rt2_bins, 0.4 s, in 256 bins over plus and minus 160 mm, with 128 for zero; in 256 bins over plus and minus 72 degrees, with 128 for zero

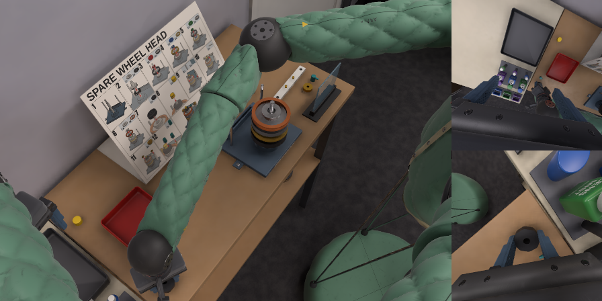R 569 481 878, 0 0 -100, 56 83 0, 43. L 708 594 1186, 0 0 -100, 0 -100 0, 110. Camera 298 659 1903, 26 -47 -84, -88 -47 -1

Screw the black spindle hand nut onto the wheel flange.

0 126 100 157 128 128 141 177 128 128 128 128 128 128 0
